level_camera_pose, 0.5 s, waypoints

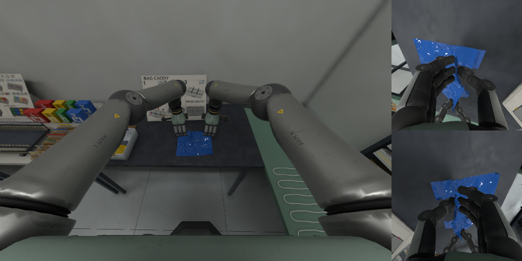R 75 613 511, -14 97 -18, -1 -19 -98, 0, tips 0 -9 144, 23 11 147, 0 8 146, -23 10 147. L -80 614 511, 14 97 -20, 1 20 98, 0, tips 0 9 144, 23 -11 147, 0 -8 146, -23 -10 147. Base. Head 0 49. Camera 1429, 0 76 65, 100 0 0
R519653378486597482499481402000t500500500i500500500m500500500r500500500 L480653378514597480501520598000t500500500i500500500m500500500r500500500 B500500500 E500500

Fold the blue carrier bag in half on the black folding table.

R519661382487598485499484401000t500501500i500501500m500498499r500500501 L480661383514598483501517599000t500499500m500502499
